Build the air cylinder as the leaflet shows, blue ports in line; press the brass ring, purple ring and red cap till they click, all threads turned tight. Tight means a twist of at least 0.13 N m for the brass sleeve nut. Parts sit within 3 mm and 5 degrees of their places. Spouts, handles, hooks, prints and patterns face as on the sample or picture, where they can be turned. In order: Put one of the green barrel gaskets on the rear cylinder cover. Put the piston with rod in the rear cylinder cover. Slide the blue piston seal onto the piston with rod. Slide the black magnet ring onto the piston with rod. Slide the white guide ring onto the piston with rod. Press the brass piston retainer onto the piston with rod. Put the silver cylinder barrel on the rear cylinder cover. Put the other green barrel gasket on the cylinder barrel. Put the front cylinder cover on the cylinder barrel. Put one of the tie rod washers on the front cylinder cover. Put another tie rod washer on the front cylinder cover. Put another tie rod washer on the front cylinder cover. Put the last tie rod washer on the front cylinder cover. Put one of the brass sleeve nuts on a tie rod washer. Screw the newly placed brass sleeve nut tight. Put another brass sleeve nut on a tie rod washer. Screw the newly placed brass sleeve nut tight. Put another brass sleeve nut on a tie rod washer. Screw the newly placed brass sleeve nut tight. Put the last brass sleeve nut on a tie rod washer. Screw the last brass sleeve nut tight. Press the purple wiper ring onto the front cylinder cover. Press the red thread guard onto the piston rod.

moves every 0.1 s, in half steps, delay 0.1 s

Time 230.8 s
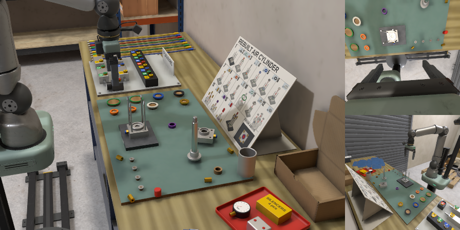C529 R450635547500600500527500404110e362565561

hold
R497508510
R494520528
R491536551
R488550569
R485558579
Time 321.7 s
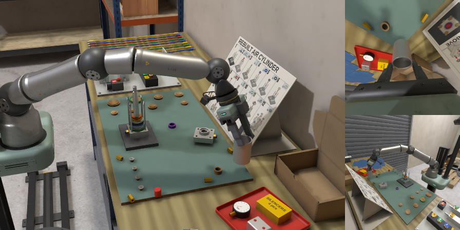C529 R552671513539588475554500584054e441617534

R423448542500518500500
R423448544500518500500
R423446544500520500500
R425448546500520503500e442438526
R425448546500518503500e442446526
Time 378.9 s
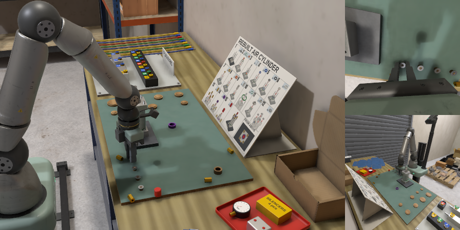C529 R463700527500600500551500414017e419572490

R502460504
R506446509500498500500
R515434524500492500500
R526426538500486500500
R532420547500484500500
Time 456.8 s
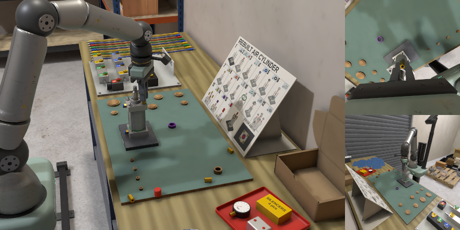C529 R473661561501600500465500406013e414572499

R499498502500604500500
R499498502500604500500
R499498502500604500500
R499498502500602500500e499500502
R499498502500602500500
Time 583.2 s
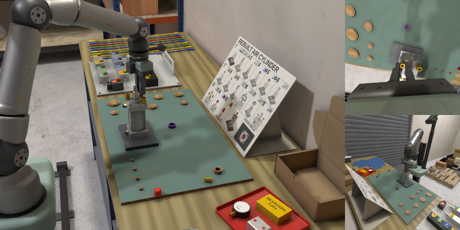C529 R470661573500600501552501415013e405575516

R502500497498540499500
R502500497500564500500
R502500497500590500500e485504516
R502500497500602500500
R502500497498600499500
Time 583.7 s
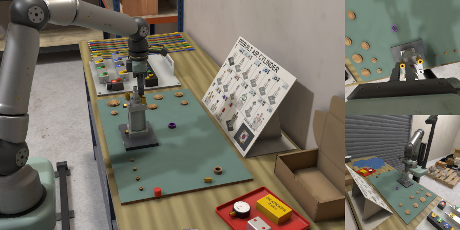C529 R470661573500600501499501400013e402575518

R502500497498576499500
R502500497500550500500
R502500497500538500500
R502500497498534499500
R502500497498534499500
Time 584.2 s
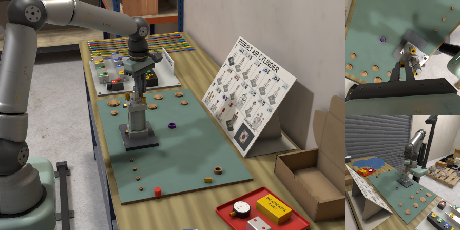C529 R470661573500600501438501421013e400576521

R502500497500540500500
R502500497500564500500
R502500497498590499500e484508521
R502500497498602499500
R501500496498600499500
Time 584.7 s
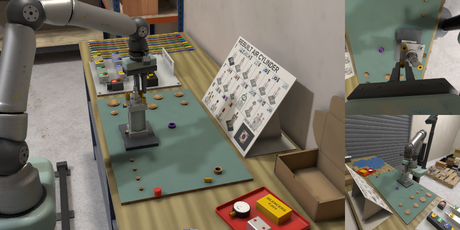C529 R470661573500600500406500465013e398577524

R501500496500576500500
R501500496500550500500
R501500496497538500500
R501500496497534500500
R501500496498534499500e490508513
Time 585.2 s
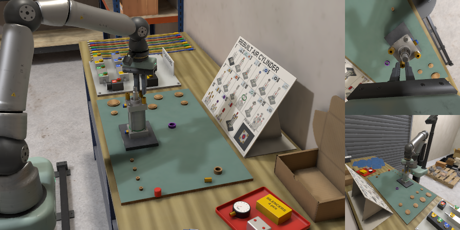C529 R470661573500600500405500530013e395579528

R501500496500532500500
R501500496500520500500
hold
hold
R500500500500500500500
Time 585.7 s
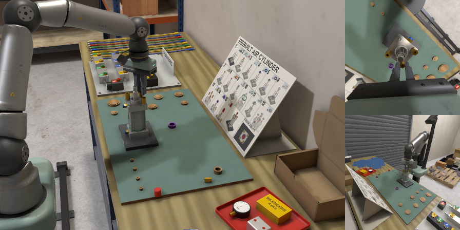C529 R470661573500600500413500550013e394580530

hold
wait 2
R500500500500500500510
R500500500500500500507
R500500500500496500500
R501500498497464500500
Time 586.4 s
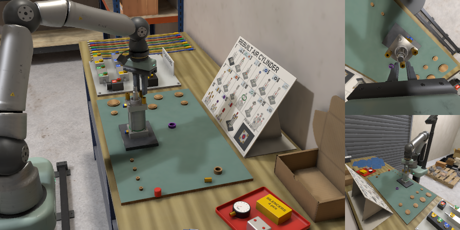C529 R470661573500600500413500550020e394580530

R501500496497422500500
R501498496500400500500
R501498498500396500500
R502500501500396500500
R499502502500394500500
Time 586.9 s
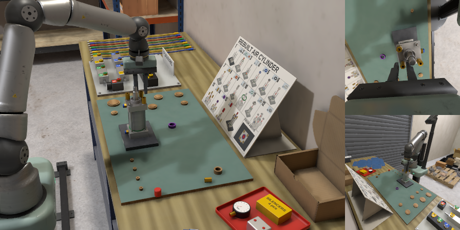C529 R470661572500600499404500473020e397578525

R498500499500394500500
R500500500500396500500
R502500501502396501500e511496489
R500500500502396501500
R500500500500396500500
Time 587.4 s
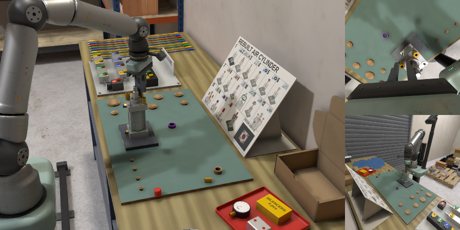C529 R470661573500600501472501404020e401576520

R500500500500396500500
R500498500500394500500
R500498500500394500500
R500500500500396500500
R500502500500396500500
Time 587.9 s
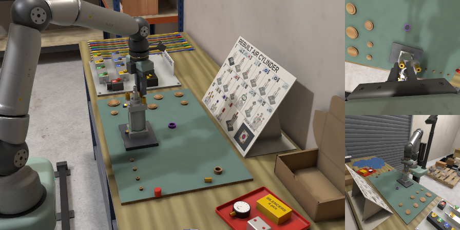C529 R470661573500600501566501425020e405575516

R500500500500394500500
R500500500500396500500e506500495
R500500500500396500500
R499500502500396500500
R500500500500394500500
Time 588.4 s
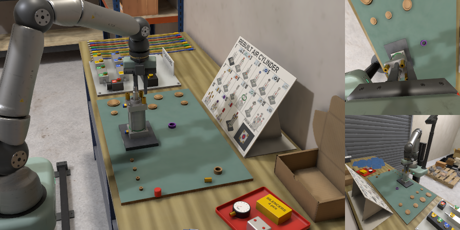C529 R470661573499600500599501515020e408574513

R498500499500394500500
R498500499500396500500
R500500500500396500500
R500500500500394500500
R500500500500398500500
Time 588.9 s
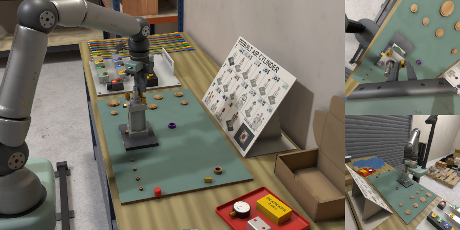C529 R470661573499600500540501592020e411574510

R500500500500432500500e501500498
R501500498500474500500
hold
hold
R500500500500500500496
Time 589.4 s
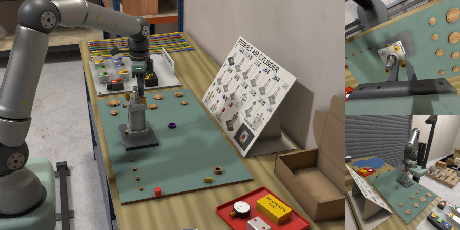C529 R470661572500600499500501600020e412574509

hold
R500500500500500500496
hold
R500500497500502500497
hold
R500500497500504500497
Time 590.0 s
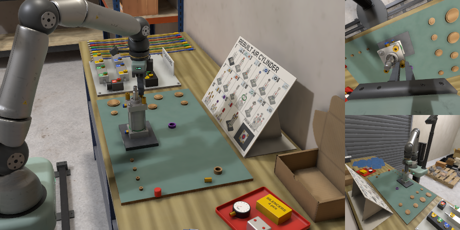C529 R470661573500600500500500600013e412574509

R500500497500536500497
R500500497500578500497
R500500497499602502497
R500500497499608502500
R502500497500608500500
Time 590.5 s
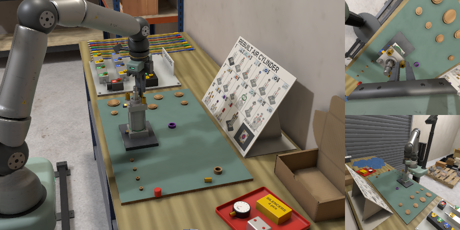C529 R470661573499600500546500589015e411574510

R500500497498608499506
R498500499499606502500
R499500502500604500506e486502515
R500500500500604500500
R502500501500606500500
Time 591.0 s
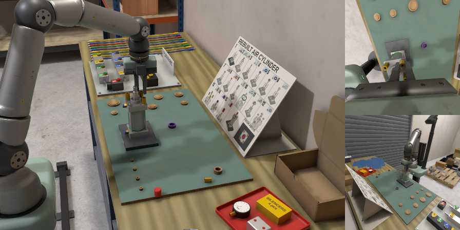C529 R470661572500600500600500508015e408574513

R503500500500608500506
R503500500500606500500
R503500500500604500500
R502500497498604499506e485502516
R502500497498606499506
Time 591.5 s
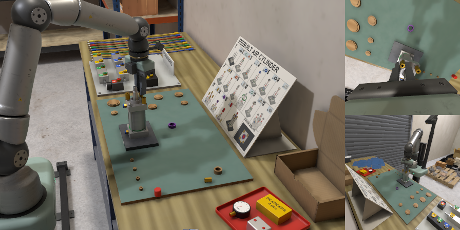C529 R470661573500600501560501420015e405575515

R502500497500608500500
R502500497500608500500
R502500497498606499500
R502500497498604499506
R500500497500604500506e484508521
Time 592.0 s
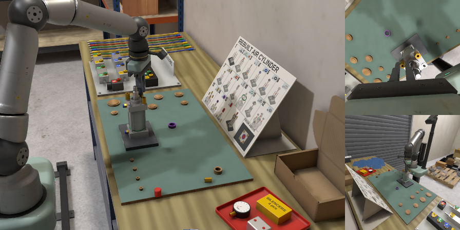C529 R470661573501600500464501407015e402575519

R500500497500582500500
R498500499500554500500
R501502498500538500500
R500502500500534500500
R500502500500534500500
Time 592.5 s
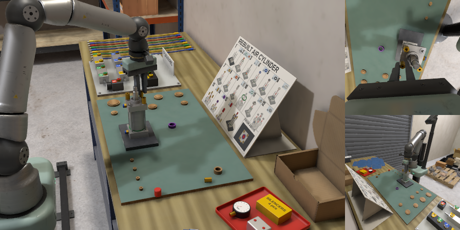C529 R470661572501600500413501450014e399577523

R500500500500536500500
R500500500500558500506
R500500500500586500500
R502500501500602500500
R502500501500604500506e480514530
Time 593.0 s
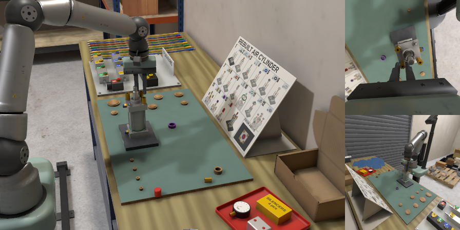C529 R470661572500600499400500500015e397578525

R503500500500570500500
R503502500500528497500
hold
hold
R503502500500498500500
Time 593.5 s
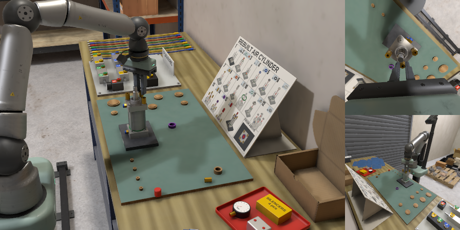C529 R470661573500600500413500550014e394580530

hold
hold
R500500500500500500500
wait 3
R500500500500498500510
R500500500500498500506
hold
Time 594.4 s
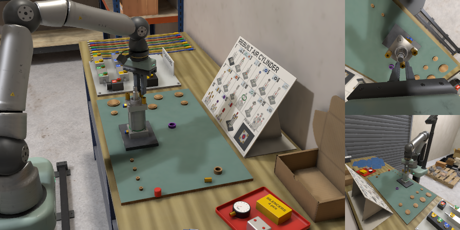C529 R470661573500600500414500550023e394580530

hold
hold
hold
R501484498
R501462498500498500500
R501440498
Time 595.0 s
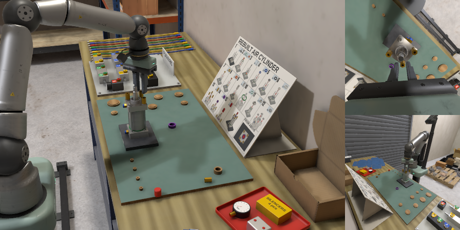C529 R470658573500600500413500550020e394579529

R502428501
R500438500
R501458498
R500478500
hold
